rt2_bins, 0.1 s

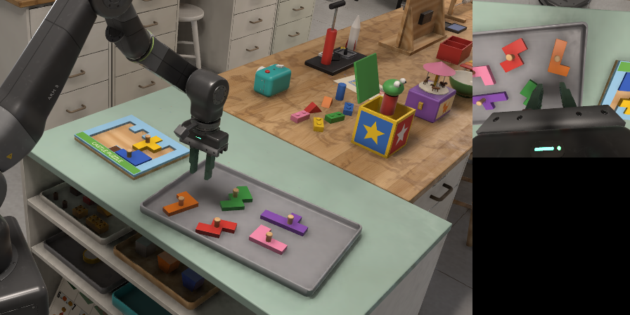R 614 116 104, 0 0 -100, -46 89 0, 33. Base. Camera -29 -978 919, 48 71 -52, 86 -50 11

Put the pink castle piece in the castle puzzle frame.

0 136 107 128 128 128 126 179 128 128 128
